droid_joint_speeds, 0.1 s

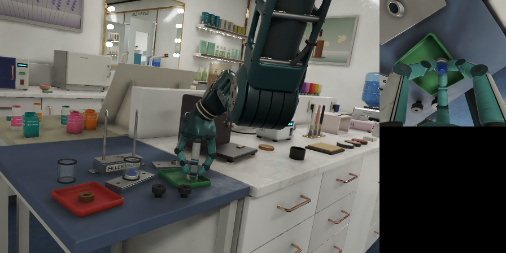R joints 70 18 80 32 -74 124, 283 -401 906, 0 -1 -100, -96 29 -1, 21, tips 0 -22 152, 15 9 151, -15 9 153. Torso joints 814. Camera 104 344 1160, 26 -95 -18, -95 -28 11

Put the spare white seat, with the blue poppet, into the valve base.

[-0.02, -0.02, 0.04, -0.01, -0.01, 0.03, 0.96, 0.000, 0.012, -0.004, -0.019, -0.009, -0.013, 0.017, -0.011, -0.008, 0.000]
